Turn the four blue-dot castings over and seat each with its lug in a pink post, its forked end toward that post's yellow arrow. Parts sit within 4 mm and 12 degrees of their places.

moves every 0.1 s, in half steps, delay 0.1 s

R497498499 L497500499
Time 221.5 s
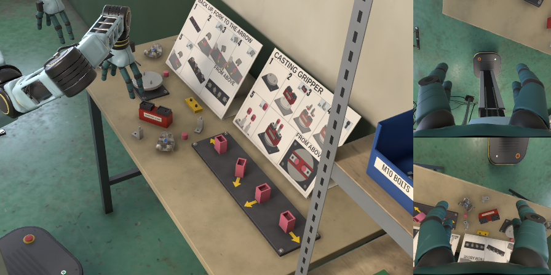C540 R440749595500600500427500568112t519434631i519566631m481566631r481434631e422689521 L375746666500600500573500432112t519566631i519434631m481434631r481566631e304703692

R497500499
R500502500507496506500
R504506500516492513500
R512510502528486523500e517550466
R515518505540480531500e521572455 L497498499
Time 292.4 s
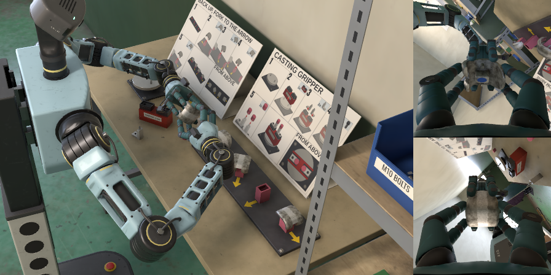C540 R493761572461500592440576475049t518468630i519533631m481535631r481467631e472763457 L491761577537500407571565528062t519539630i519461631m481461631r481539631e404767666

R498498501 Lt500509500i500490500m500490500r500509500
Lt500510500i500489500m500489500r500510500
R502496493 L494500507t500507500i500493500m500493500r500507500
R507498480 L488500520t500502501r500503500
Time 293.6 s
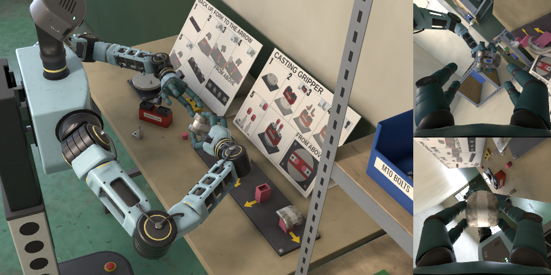C540 R504762560463527589460582458049t519468630i519533631m481535631r481467631e474753454 L486761588537500407571565528083t519550631i519450631m481450631r481550631e396764670

R592514444448484445500 L482500537
R596516445448480445500 L482498537
R597520447447478448500 L483500534
R596524449446476450500 L485498532
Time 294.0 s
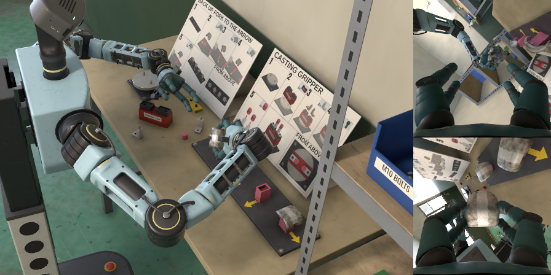C540 R518765550469561573490574434049t519468630i519533631m481535631r481467631e481749459 L484761594537500407571565528083t519550631i519450631m481450631r481549631e391763671

R591530453445474453500 L486498529
R585534460443470454500 L487498527
R575538466442468456500 L489500521
R563540473441466459500 L490500517
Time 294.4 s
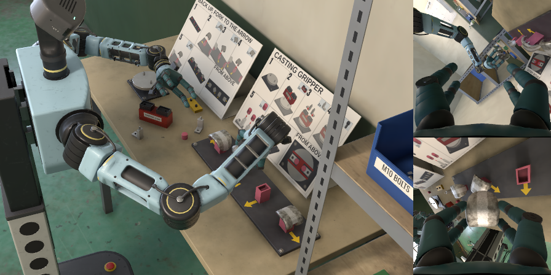C540 R534771542480586547518550415049t519468630i519533631m481535631r481467631e488745469 L482761599537500407571565528083t519550631i519450631m481450631r481549631e388761672

R548542479445468464500 L491500514
R535544484449470469500 L494498511
R524546490458476476500 L494498507
R515550494470482484500 L495498504
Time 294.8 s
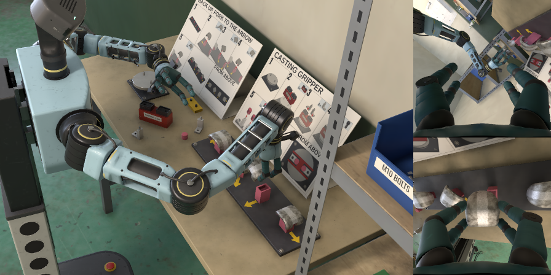C540 R544779537494599515541516410049t519468630i519533631m481535631r481467631e493742477 L481761602537500407571565528083t519550631i519450631m481450631r481549631e386760673

R507548497481490490500
R502544499
R499534498
hold
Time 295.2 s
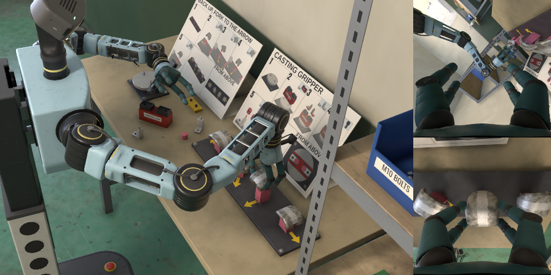C540 R547787536500600501549501413049t519468630i519533631m481535631r481467631e494743481 L481761603537500407571565528083t519550631i519450631m481450631r481549631e386760673

hold
hold
hold
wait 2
R498494501
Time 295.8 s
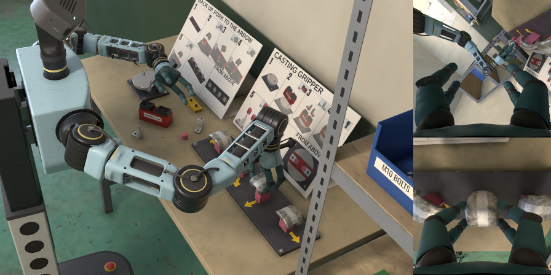C540 R547790536501600501549500413049t519468630i519533631m481535631r481467631e494744481 L481761603537500407571565528083t519550631i519450631m481450631r481549631e386760673

L497498497
hold
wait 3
R497500499
R497504499501500497500
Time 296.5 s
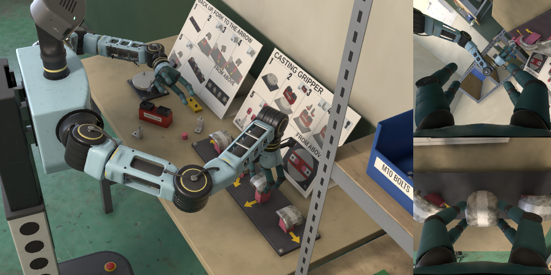C540 R547790536501600501549500413049t519468630i519533631m481535631r481467631e494744481 L481761602537500407571565528083t519550631i519450631m481450631r481549631e386760673

R495510498503500497500
R495510498
R495512498
R497512499501500497500
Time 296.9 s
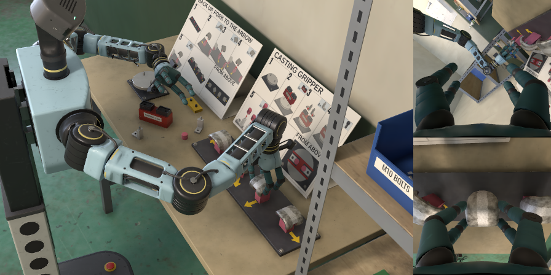C540 R547792536502600502549501413049t519468630i519533631m481535631r481467631e493745480 L481761602537500407571565528083t519550631i519450631m481450631r481549631e386760673

R498512501
R498510501
R497510499
R497512499
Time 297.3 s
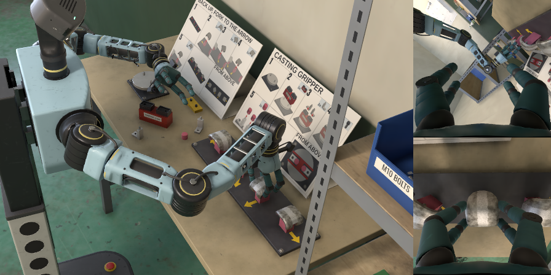C540 R547794536503600502549500413049t519468630i519533631m481535631r481467631e493746479 L481761603537500407571565528083t519550631i519450631m481450631r481549631e386760673

R497510499
hold
hold
hold
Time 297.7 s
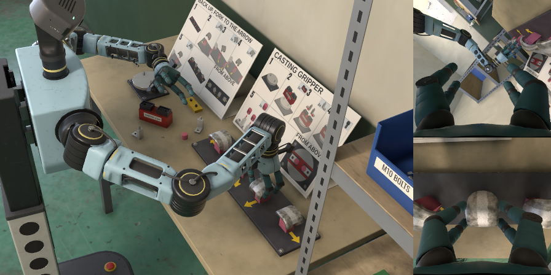C540 R547795536503600502549500413049t519468630i519533631m481535631r481467631e493746479 L480761603537500407571565528083t519550631i519450631m481450631r481549631e386760673

R497500499t500516497i500473493m500473494r500526493
R497498499t500505499i500492499m500492499r500508499
R497496499t500499500i500501500m500501500r500499500
R497494499t500497500i500503500m500503500r500497500
Rt500494500i500505500m500505500r500495500
R497492499t500483500i500516500m500516500r500484500
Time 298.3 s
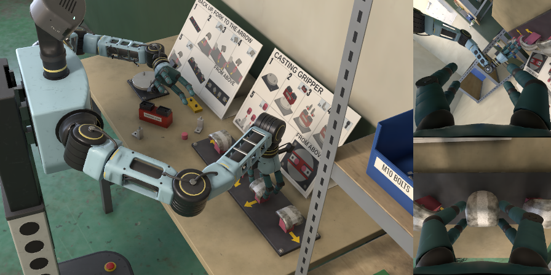C540 R547795536503600502549500413054t519466630i519536631m481537631r481465631e493746479 L481761603537500407571565528083t519550631i519450631m481450631r481549631e386760673

R497480499i500514500m500513500
R495464498t500490500i500509500m500508500r500490500 L497500499
R487434499t500498501
R476410499
